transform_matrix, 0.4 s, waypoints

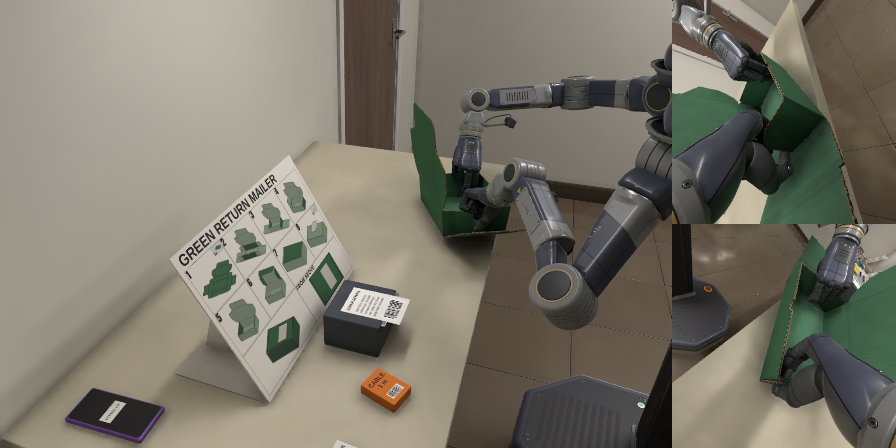R 510 -139 33, 9 -7 -99, -29 95 -9, 8, tips 14 28 125, 22 49 122, 5 53 122, -10 43 54, -22 41 51. L 441 80 36, 33 17 -93, -47 88 0, 0, tips 18 -38 106, 20 -46 107, 6 -45 63, -10 -43 56, -22 -42 51. Base. Camera 202 1236 742, 40 -76 -51, -89 -46 -2
right matrix: -0.954 -0.287 0.086 0.510 -0.293 0.953 -0.069 -0.139 -0.062 -0.091 -0.994 0.033; gripper: 0.008; thumb: 0.014 0.028 0.125; index: 0.022 0.049 0.122; middle: 0.005 0.053 0.122; ring: -0.010 0.043 0.054; little: -0.022 0.041 0.051
left matrix: -0.821 -0.468 0.325 0.441 -0.435 0.884 0.174 0.080 -0.369 0.002 -0.929 0.036; gripper: 0.000; thumb: 0.018 -0.038 0.106; index: 0.020 -0.046 0.107; middle: 0.006 -0.045 0.063; ring: -0.010 -0.043 0.056; little: -0.022 -0.042 0.051
base: 0.000 0.000 0.000

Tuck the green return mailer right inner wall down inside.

right matrix: -0.962 -0.269 0.051 0.511 -0.272 0.961 -0.060 -0.139 -0.033 -0.071 -0.997 0.028; gripper: 0.000; thumb: 0.023 0.066 0.109; index: 0.021 0.045 0.120; middle: 0.006 0.047 0.119; ring: -0.011 0.043 0.056; little: -0.021 0.041 0.051
left matrix: -0.822 -0.467 0.326 0.442 -0.433 0.884 0.176 0.078 -0.370 0.003 -0.929 0.075; thumb: 0.019 -0.047 0.099; index: 0.022 -0.043 0.100; middle: 0.006 -0.045 0.066; ring: -0.010 -0.040 0.059; little: -0.021 -0.040 0.054
